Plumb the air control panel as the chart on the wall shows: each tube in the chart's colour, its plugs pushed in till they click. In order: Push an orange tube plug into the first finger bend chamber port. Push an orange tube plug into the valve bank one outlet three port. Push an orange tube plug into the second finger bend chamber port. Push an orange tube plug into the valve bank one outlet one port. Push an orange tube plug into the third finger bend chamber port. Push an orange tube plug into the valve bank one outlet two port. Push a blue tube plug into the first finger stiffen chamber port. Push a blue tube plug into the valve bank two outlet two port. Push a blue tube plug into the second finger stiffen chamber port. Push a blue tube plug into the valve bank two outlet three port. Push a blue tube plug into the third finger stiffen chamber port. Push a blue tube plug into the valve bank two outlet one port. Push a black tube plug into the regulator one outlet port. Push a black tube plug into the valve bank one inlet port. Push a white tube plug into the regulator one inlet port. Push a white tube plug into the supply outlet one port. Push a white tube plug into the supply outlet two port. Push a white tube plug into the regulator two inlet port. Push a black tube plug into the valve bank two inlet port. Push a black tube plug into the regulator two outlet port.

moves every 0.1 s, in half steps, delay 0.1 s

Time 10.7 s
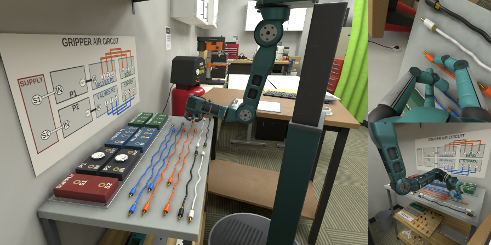C521 R512611562498582557479556420030t500529606i518510652m482510652e571577490

R496520502
R497510500
Ri501501501
Ri503502503
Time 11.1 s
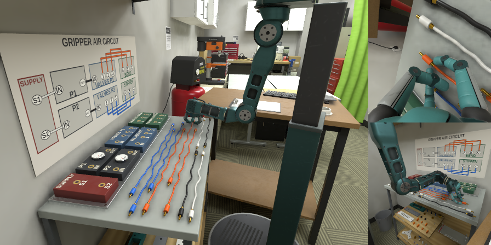C521 R512614563498582558479556420028t500529607i516509651m482510652e570577490

Ri505503504
Ri502501503m509495500
Ri495497501m517490491
Ri481489489m518490490
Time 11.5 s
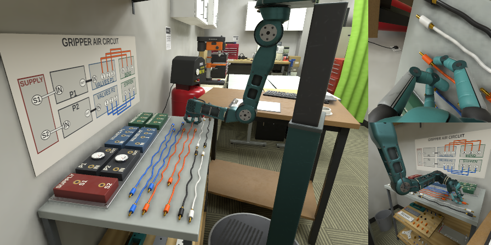C521 R512614563498582558479556420025t500529606i515509653m486508653e570577490

Rm515491489
Rm517490487
R500500500
hold
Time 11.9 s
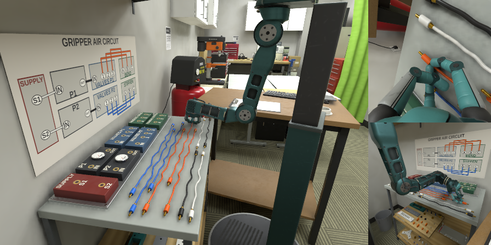C521 R512615563498582557479556420016t500529607i510506650m493504649e570577490

Rt500500498
Rm517490486
Rt500500499i488493492
hold
hold
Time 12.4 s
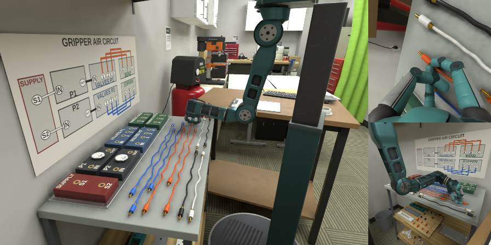C521 R512615563498582557479556420016t500529605i510506650m493504649e570577490

R497474500498500503500
R492450501494500508500
R477440501482500522500
R467446499472500534500
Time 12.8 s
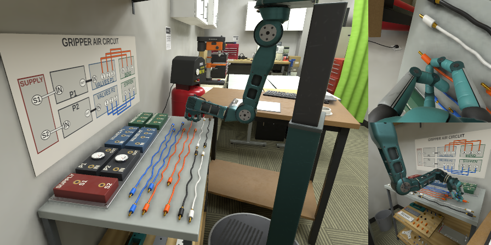C521 R510608563494584555477552418016t500529605i510506650m493504649e569576491

R461456497464502541500
R457466495466502542500
R456470493466504542500
R456474493464506541500
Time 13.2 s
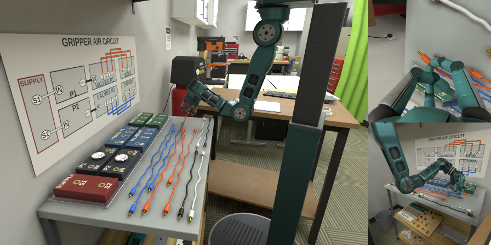C521 R501600561469589534465522409016t500529605i509505650m493504648e566575495

R453474494462508540500
R451476493462510540500
R448476491464514538500
R446478489462516537500
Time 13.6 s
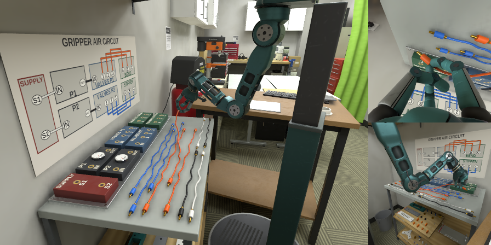C521 R490594559445583513457486411016t500529605i509505650m493504648e561573501

R442480489462518537500
R439484486463520535500
R437486485463524532500
R434488486462526530500
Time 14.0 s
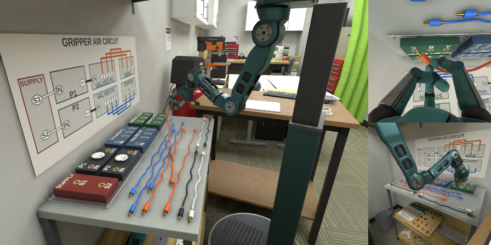C521 R479590556428570502454455423015t500529605i509505650m493504648e558572505

R432492486462528527500
R428496484461530524500
R425500482462532520500
R423502481461534517500
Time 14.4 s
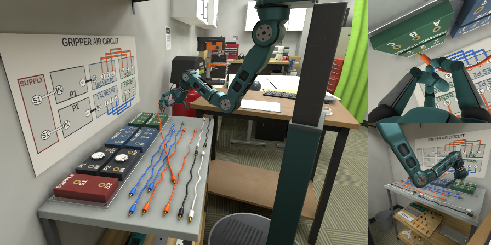C521 R464588553416554501452428450016t500529605i509505650m493504648e553569507

R423504478461536517500
R421508477461536514500
R424516479466532510500
R429524482473528508500
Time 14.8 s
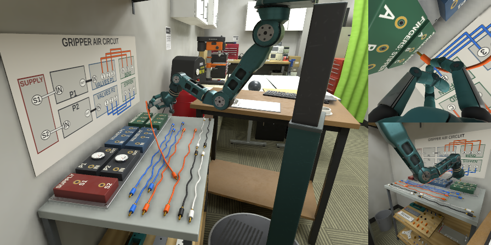C521 R447589549411546509453413485015t500529605i509505650m493504648e545566508

R446528489482518505500
R463528496490508503500
R483518500
hold
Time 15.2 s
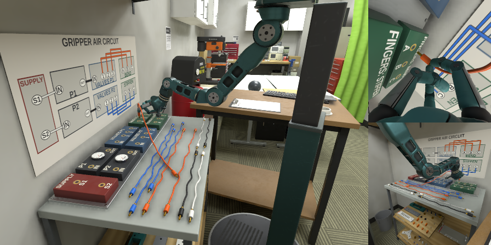C521 R435595546411544515456410504015t500529605i509505650m493504648e537561508

hold
R502500501498500499500
hold
hold
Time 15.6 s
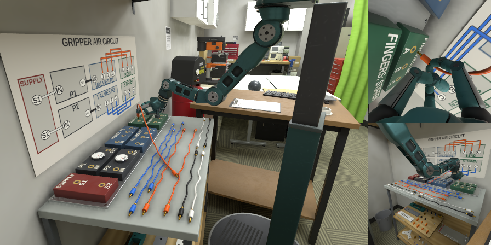C521 R435595546411544515456410505016t500529605i509505650m493504648e537561509

hold
R502504501502500501500
R502510501503500502500
R503514500
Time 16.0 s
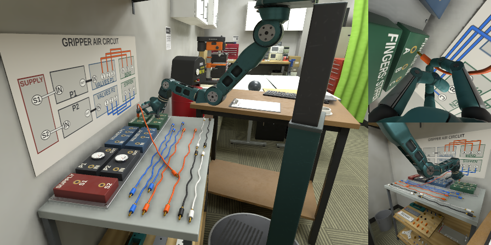C521 R435596547411544515457410504015t500529605i509505650m493504648e537561508

R501514498
R500514500
R500516500
R500520500
